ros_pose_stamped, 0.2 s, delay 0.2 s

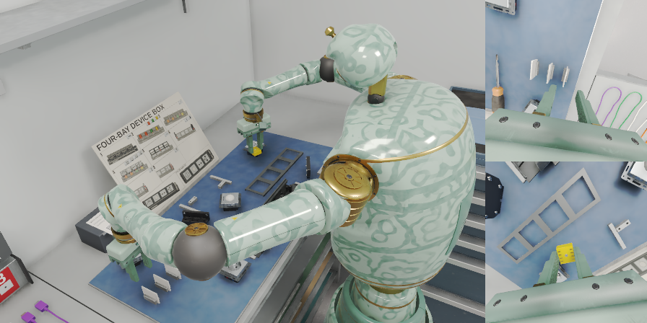R 532 -183 106, 1 -1 -100, 45 89 0, 29. L 501 445 128, 0 -1 -100, 1 100 -1, 38. Base. Camera -121 884 904, 46 -69 -56, -86 -51 -8
right_pose: {position: {x: 0.5321, y: -0.1832, z: 0.1065}, orientation: {x: 0.231, y: 0.973, z: -0.003, w: 0.007}}
right_gripper: {position: 0.0287}
left_pose: {position: {x: 0.5007, y: 0.4447, z: 0.1278}, orientation: {x: 0.003, y: 1.000, z: -0.004, w: 0.001}}
left_gripper: {position: 0.0377}
base: {forward: 0.0000, left: 0.0000, turn_left: 0.000}

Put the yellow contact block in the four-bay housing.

right_pose: {position: {x: 0.4373, y: -0.1351, z: 0.1061}, orientation: {x: 0.118, y: 0.993, z: -0.003, w: 0.003}}
right_gripper: {position: 0.0000}
left_pose: {position: {x: 0.5006, y: 0.4450, z: 0.1279}, orientation: {x: 0.003, y: 1.000, z: -0.004, w: 0.002}}
base: {forward: 0.0001, left: 0.0000, turn_left: 0.000}
